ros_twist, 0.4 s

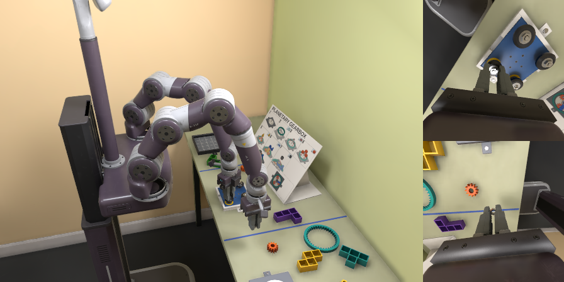R 408 -279 121, 0 0 -100, -99 -12 0, 12. L 384 -29 56, -1 1 -100, 87 50 0, 20. Base. Camera 67 -1142 1040, 18 83 -52, 97 -23 -2

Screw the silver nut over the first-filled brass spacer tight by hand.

right_twist: {linear: {x: 0.000, y: 0.000, z: 0.000}, angular: {x: 0.00, y: 0.00, z: 0.00}}
right_gripper: {position: 0.000}
left_twist: {linear: {x: -0.001, y: 0.001, z: 0.000}, angular: {x: 0.01, y: -0.02, z: 1.96}}
left_gripper: {position: 0.020}
cmd_vel: {linear: {x: 0.000, y: 0.000}, angular: {z: 0.000}}
